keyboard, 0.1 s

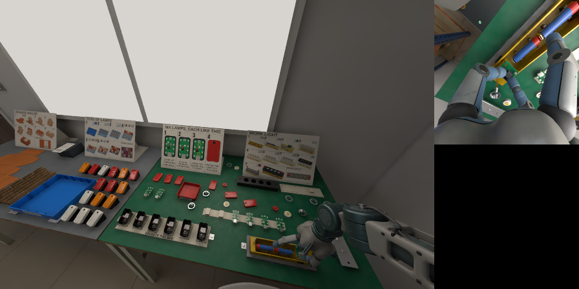R 330 646 226, 1 100 5, 17 -6 98, 10, tips 0 -15 157, 102 0 153, 0 14 158, -106 0 152. Base. Camera 711, 0 57 82, 100 0 0

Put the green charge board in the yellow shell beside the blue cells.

> d1 f3 s1 x10
